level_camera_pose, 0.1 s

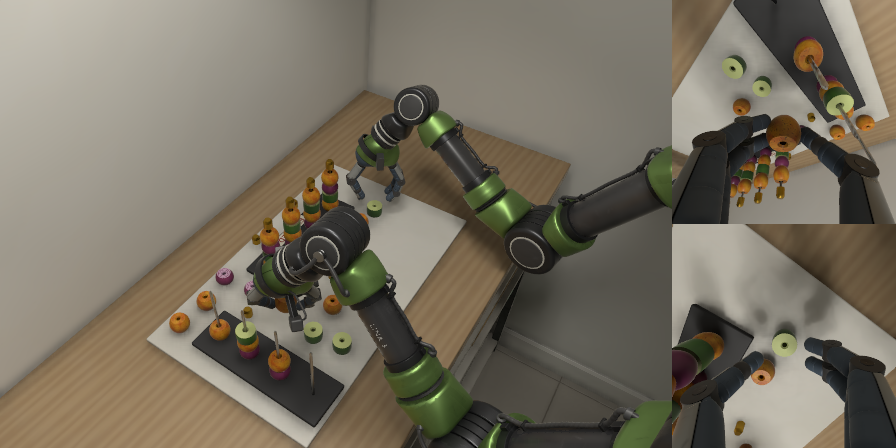R 85 830 917, 0 100 0, 100 0 8, 45, tips 0 -31 145, 12 30 147, -12 30 147. L -86 751 563, -7 94 33, -98 0 -19, 29, tips 0 24 145, 12 -22 147, -12 -21 147. Base. Camera 900, 0 71 70, 100 0 0
R521707479500600500600500508045t500500500i500500500m500500500 L479688391493594533402500481029t500500500i500500500m500500500 B500500500

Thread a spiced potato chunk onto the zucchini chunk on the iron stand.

Rm500499500 L466679386492594533403500476014t500491497i500508497m500508498
